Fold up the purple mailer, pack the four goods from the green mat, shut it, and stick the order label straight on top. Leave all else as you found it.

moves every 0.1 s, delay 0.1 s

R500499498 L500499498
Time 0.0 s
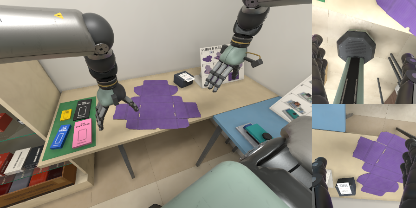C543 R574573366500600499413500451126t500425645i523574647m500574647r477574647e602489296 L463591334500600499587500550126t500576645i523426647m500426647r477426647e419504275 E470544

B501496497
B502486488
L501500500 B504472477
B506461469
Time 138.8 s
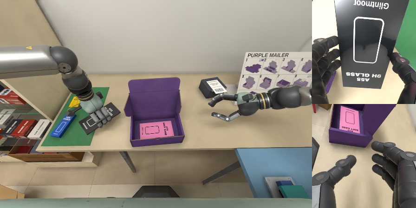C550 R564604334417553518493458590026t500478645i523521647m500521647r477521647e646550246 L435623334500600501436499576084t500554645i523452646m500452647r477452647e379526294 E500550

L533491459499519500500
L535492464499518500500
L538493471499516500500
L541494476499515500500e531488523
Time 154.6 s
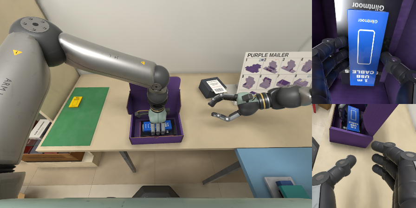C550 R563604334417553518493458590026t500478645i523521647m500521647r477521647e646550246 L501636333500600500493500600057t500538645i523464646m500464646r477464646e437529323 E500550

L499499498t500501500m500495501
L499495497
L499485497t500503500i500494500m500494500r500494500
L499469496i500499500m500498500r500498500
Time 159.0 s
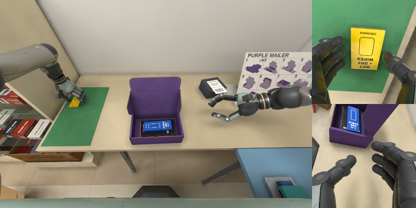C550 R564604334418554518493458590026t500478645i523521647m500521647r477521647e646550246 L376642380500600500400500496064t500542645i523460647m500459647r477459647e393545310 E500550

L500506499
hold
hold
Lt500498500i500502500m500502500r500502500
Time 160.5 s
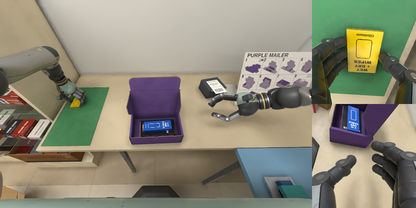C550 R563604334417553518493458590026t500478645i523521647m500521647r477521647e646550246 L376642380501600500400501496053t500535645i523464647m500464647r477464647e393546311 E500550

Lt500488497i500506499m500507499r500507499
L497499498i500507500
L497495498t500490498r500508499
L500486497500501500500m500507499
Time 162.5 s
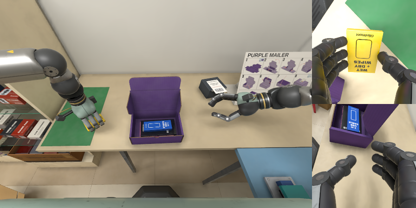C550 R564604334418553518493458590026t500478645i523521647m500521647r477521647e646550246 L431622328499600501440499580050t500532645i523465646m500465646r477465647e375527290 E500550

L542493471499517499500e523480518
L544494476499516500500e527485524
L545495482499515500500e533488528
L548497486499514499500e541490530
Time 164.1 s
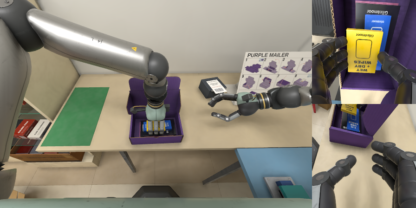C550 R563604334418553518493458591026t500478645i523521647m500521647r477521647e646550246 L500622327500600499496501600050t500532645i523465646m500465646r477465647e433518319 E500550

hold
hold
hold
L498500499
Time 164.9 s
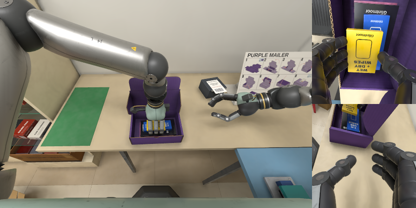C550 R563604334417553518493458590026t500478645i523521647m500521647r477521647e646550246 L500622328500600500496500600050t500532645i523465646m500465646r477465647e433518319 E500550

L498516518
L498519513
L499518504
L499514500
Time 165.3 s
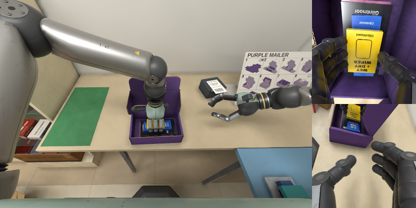C550 R563604334418553518493458591026t500478645i523521647m500521647r477521647e646550246 L499629333500600500496500600050t500532645i523465646m500465646r477465647e435523321 E500550

L500509499t500492499i500504500m500504500r500504500
Lt500497500i500501500m500501500r500501500
L499501498t500501500i500499500m500499500r500499500
hold
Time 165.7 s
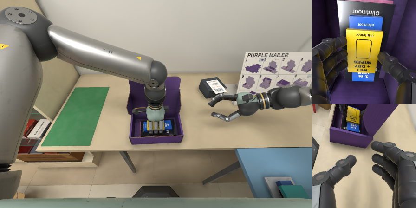C550 R563604334418553518493458590026t500478645i523521647m500521647r477521647e646550246 L500632333500600500496500600051t500533645i523464647m500464646r477464647e435525322 E500550

Lt500501500i500499500m500499500r500499500
Li500499500m500499500r500499500
Lt500503500i500497500m500497500r500497500
Lt500507500i500495500m500495500r500495500
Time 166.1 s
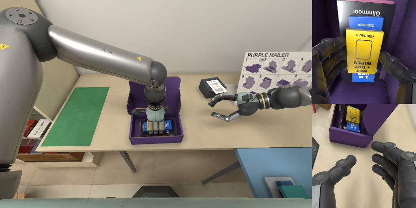C550 R563604334417553518493458590026t500478645i523521647m500521647r477521647e646550246 L499632333500600500496500600054t500535645i523463647m500463646r477463647e435525322 E500550

Lt500507500i500496500m500496500r500496500
Lt500505500i500498500m500498500r500498500
Lt500502500i500501500m500501500r500501500
L499497499
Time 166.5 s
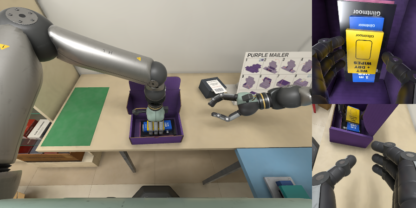C550 R563604334417553518493458590026t500478645i523521647m500521647r477521647e646550246 L499632333500600500496500600064t500541645i523459647m500459646r477460647e435525322 E500550

L499492499t500502500i500499500m500499500r500499500
L497479496t500506500i500495500m500495500r500495500
L495469490t500509500i500492500m500492500r500492500e493478492
L492473475
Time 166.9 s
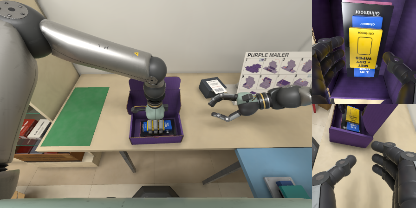C550 R563604334417553518493458590026t500478645i523521647m500521647r477521647e646550246 L498623330500600500496500600074t500546645i523455647m500455647r477455647e433520320 E500550

L488482462t500501500i500499500m500499500r500499500
L480490461500500497500t500502500i500499500m500499500r500498500
L472494468500500494500t500505500i500496500m500496500r500496500
L461496478500500491500t500509500i500492500m500492500r500492500
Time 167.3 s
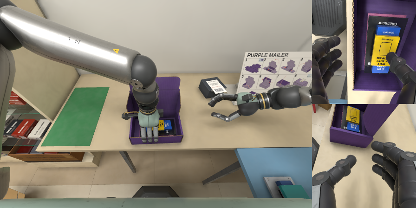C550 R563604334417553518493458590026t500478645i523521647m500521647r477521647e645550246 L491619316504600501496499600078t500549645i523453647m500453647r477452647e420517316 E500550

L453497487500500488500t500511500i500489500m500489500r500489500e422511472
L451499493500500486500t500513500i500488500m500488500r500488500e415518460
L452499495500501485500t500512500i500488500m500488500r500488500e418526449
L456500498500502484500t500512500i500488500m500489500r500489500e424532440
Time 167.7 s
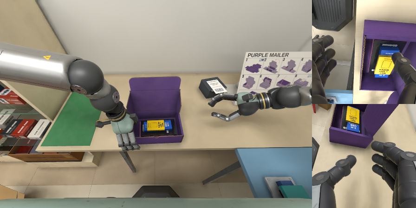C550 R563604334418553518493458590026t500478645i523521647m500521647r477521647e646550246 L471618312525597501496500600105t500562645i523439647m500439647r477439647e385524299 E500550

L461502503499503482500i500490500m500490500r500490500e436536435
L467503509499504480500t500506500
L473504513499506480500t500506500
L478505516499507478500t500504500
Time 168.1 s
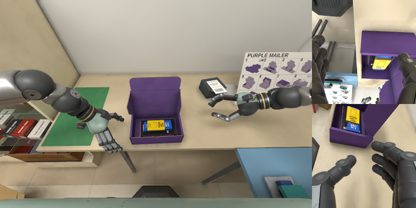C550 R564604334418553518493458590026t500478645i523521647m500521647r477521647e646550247 L458619316551586497503501600124t500571645i523429647m500429647r477429647e363539274 E500550

L482506518498508477500
L483506519499508476500
L484506519499508477500
L489503511500505485500
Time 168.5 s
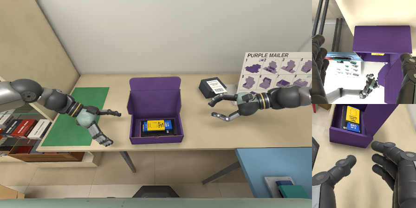C550 R564604334418554518493458590026t500478645i523521647m500521647r477521647e646550247 L450622324577563488515501599126t500573645i523429647m500429647r477429647e360547269 E500550

L496500504
hold
L501499498
hold
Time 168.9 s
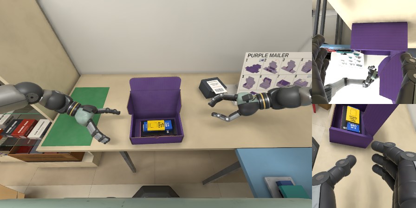C550 R564604334418553518493458590026t500478645i523521647m500521647r477521647e646550246 L449622325580559487516499599126t500573645i523429647m500429647r477429647e360547269 E500550

hold
hold
L501500499
hold
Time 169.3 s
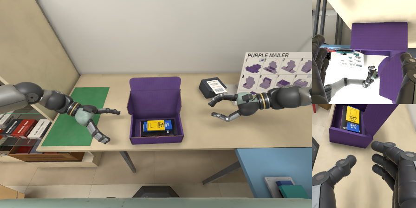C550 R564604334418554518493458590026t500478645i523521647m500521647r477521647e646550246 L450622325580559487516500599126t500573645i523429647m500429647r477429647e360547269 E500550

hold
hold
B497500500
B486500500
B470500500
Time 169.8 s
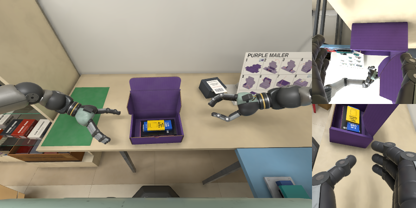C550 R564605334418554518493458591026t500478645i523521647m500521647r477521647e646550244 L450622324580559487516500599126t500573645i523429647m500429647r477429647e360547267 E500550

B456500501
B448500501
B447500501
B454500500
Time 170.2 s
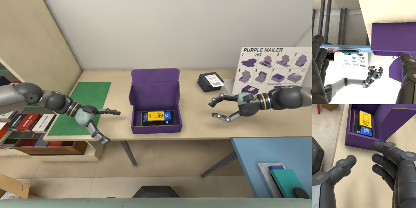C550 R564604334418553519493458590026t500478645i523521647m500521647r477521647e646550243 L450622324580559487516499599126t500573645i523429647m500429647r477429647e360547266 E500550

B465500500
B481500500
hold
hold
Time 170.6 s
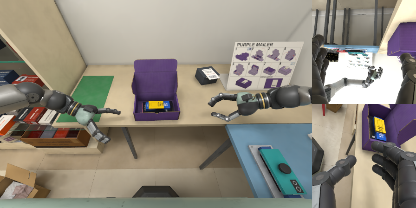C549 R564604335418553519493458590026t500478645i523521647m500521647r477521647e646551249 L450622326580559487516499599126t500573645i523429647m500429647r477429647e360547271 E500550

hold
hold
hold
hold
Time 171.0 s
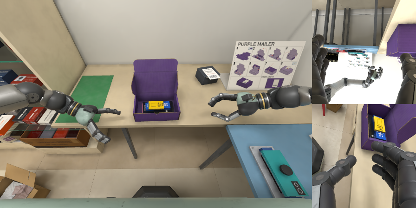C550 R564604334418554518493458591026t500478645i523521647m500521647r477521647e646550246 L450622325580559487516500599126t500573645i523429647m500429647r477429647e360547269 E500550

hold
hold
R490487517497501499500 L504503523500502500500
R481473533494501498500 L508506545500504500500
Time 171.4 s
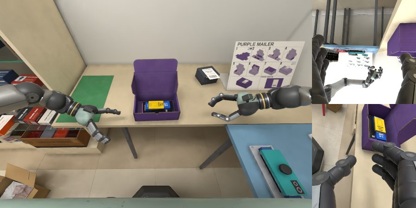C550 R563604335418554518493459591026t500478645i523521647m500521647r477521647e646550250 L450622326580559487516500599126t500573645i523429647m500429647r477429647e362547273 E500550

R477469542493501498500 L511509556500505500500
R477470541492502498500 L510510555500504500500
R477469538493502497500 L510507553500504500500
R476468535494502497500 L510506550501504500500
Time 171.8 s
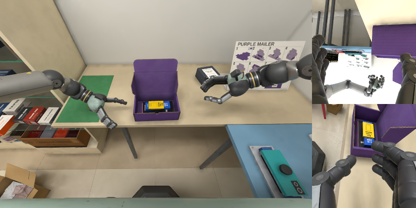C550 R554591352420558514494469595026t500478645i523521647m500521647r477521647e639547272 L454626349579559481524500597126t500573645i523429647m500429647r477429647e377547296 E500550

R474470533494502497500e475481547 L511507545501504500500
R471474531495502497500 L512509538500503500500
R467476528497502496500 L515508525501502500500
R463478524498502495500 L518508512
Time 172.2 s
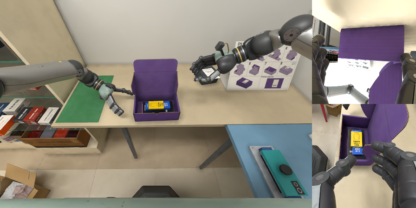C550 R542579367423563510495478597026t500478645i523521647m500521647r477521647e628539290 L459630368578558476530500596126t500573645i523429647m500429647r477429647e395550311 E500550

R458479519499502495500 L520508501
R456482515500502495500 L519508495
R452485511502502494500e463481527 L512504495
R450488508503502493500e462480524
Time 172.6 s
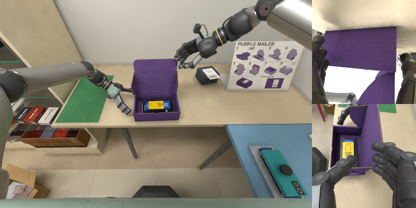C550 R521571377429570512496480598026t500478645i523521647m500521647r477521647e613531304 L468634369577559476530500595126t500573645i523429647m500429647r477429647e398553313 E500550

R446488506503502493500e457481524 L500498499500500500500
R446489505503502493500
R448491505503502493500
R454494505502501494500t500502500i500498500m500498500r500498500
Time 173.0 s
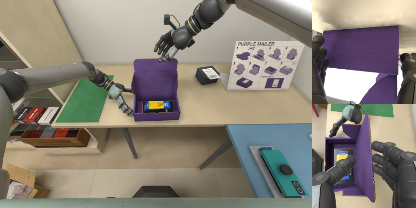C550 R501567380437576516496477597026t500478645i523521647m500521647r477521647e594523313 L468634369577559476530500595126t500573645i523429647m500429647r477429647e398553313 E500550

R465504503501501495500t500505500i500495500m500495500r500495500 L500499498
R479516502500501497500t500503499i500498499m500498499r500498499
R493525501498501499500t500501500i500499500m500499500r500499500
R500528500497500500500t500503500i500497500m500496500r500497500e496512505
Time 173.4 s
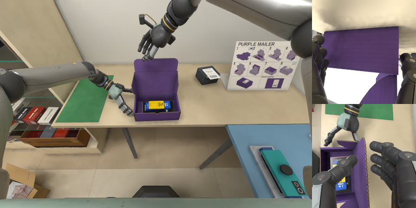C550 R488571382442580516495477597020t500481645i523518646m500518646r477518646e584524317 L468634369577558476530500595126t500573645i523429647m500429647r477429647e398553313 E500550

R502519499t500504500i500496500r500496500 L502499499
Ri500495500m500495500r500495500
Rt500504500i500495500m500495500r500495500
Rt500504500i500495500m500495500r500495500
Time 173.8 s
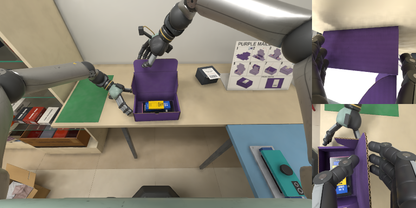C550 R488578382442580514495479598013t500484644i523514647m500514647r477514647e584525318 L468634369577559476530500595126t500573645i523429647m500429647r477429647e398553313 E500550

Rt500504500i500495500m500495500r500495500
Rt500504500i500495500m500494500r500495500
Rt500504500i500495500m500494500r500495500
Rt500504501i500499500m500495500r500495500
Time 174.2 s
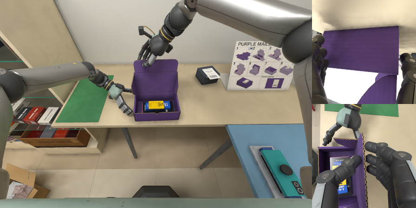C550 R488577382442580515495479598003t500488645i523510647m500508647r477509647e584525318 L468634369577559476530500595126t500573645i523429647m500429647r477429647e398553313 E500550

Rt500502499i500498499m500499499r500499499
Rt500506497i500496498m500498498r500498499
Rt500509495i500493497m500496497r500498498
R501500498502500500500
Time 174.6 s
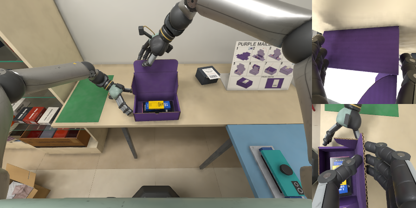C550 R488577382442580514495479598000t500490644i523509647m500507646r477505646e584525318 L468634369577559476530500595126t500573645i523429647m500429647r477429647e398553313 E500550

R501501491511500500500t500509496i500492497m500494498r500497499
R502503482522500501500
R503507477531500502500
R503512476536500502500i500491497e540521486
